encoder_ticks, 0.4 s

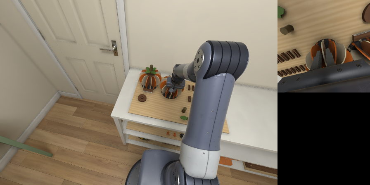R joints -7 46 84 -3 39 10, 579 55 940, 19 -1 -98, 2 100 0, 15. Torso joints 570. Base. Camera 15 170 1588, 60 14 -79, 22 -97 0
1972,2571,3007,2019,2488,2158,15,570,0,0,2048

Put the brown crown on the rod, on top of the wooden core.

1970,2538,3016,2020,2512,2159,15,570,0,0,2048
